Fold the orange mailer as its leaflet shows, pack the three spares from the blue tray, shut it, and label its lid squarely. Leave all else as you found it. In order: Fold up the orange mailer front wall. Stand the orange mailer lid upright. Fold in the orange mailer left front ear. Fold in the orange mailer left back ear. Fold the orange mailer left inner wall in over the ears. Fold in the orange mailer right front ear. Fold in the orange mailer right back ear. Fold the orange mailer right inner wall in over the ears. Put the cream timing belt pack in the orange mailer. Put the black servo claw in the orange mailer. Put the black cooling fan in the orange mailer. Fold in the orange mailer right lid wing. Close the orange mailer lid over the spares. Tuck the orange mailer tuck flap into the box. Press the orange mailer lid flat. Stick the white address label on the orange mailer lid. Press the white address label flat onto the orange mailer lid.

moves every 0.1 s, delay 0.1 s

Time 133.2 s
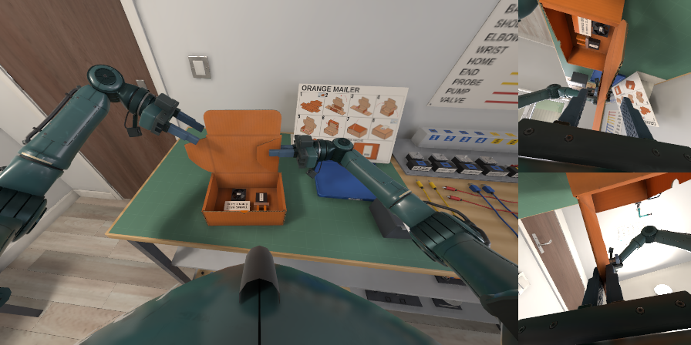C545 R508582357400500498502499400006e593584289 L459566355579561501499500600053e393563290 E500545

L487497521500494496500
L490503531500492494500
L492505532501492494500
L493507528501492493500
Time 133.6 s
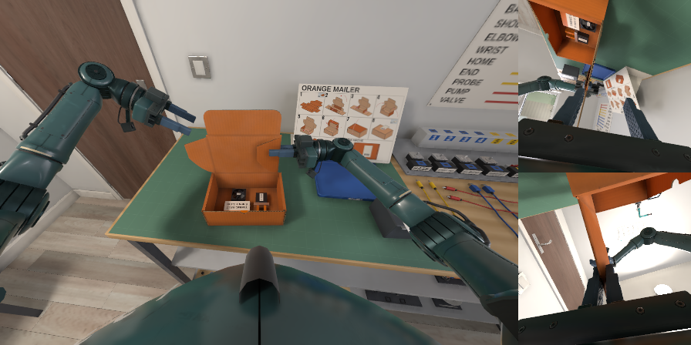C545 R508582357400500498502499400006e593584289 L452564365583556508490500599062e394561291 E500545

L494512517502495489500
L495517507503497484500
L495522500503498480500
L495524497504499477500
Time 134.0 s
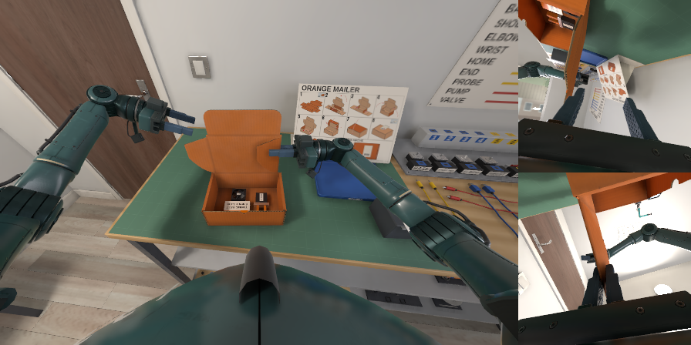C545 R508582357400500498502499400006e593584289 L449570372591538516483500599062e396567291 E500545

L494525496504500476500
L494523495504500478500
L499516490503501485500e506518491
L504509484501503491500e500512490
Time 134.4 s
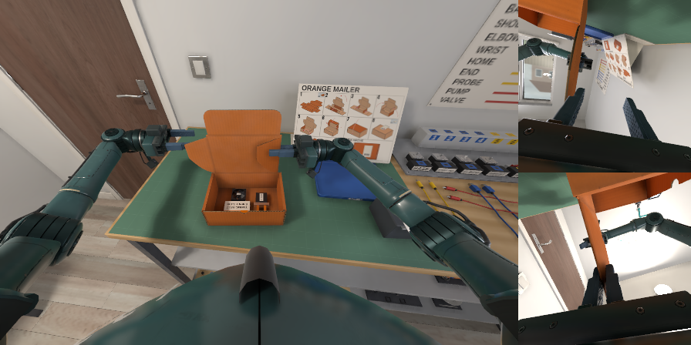C545 R508582357400500498502499400006e593584289 L447580370598505517483500599062e400580286 E500545

L507503479500505496500
L510501476500507499500
L515500476500508500500
L519500479500507500500
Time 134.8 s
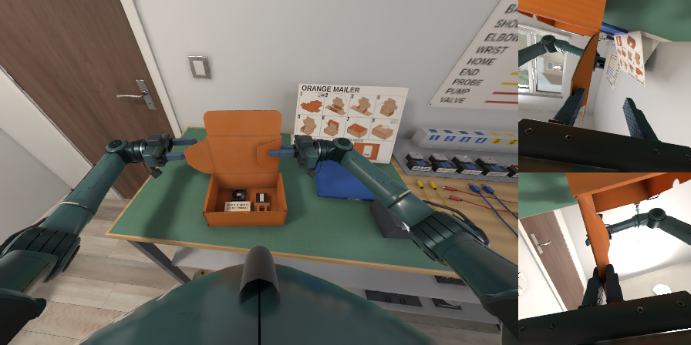C545 R508582357400500497503499400007e592584289 L450582360600499509491500600062e399584281 E500545

L523500483500505500500
L525500487500504500500
L526500492
R499500499501501500500 L525500495
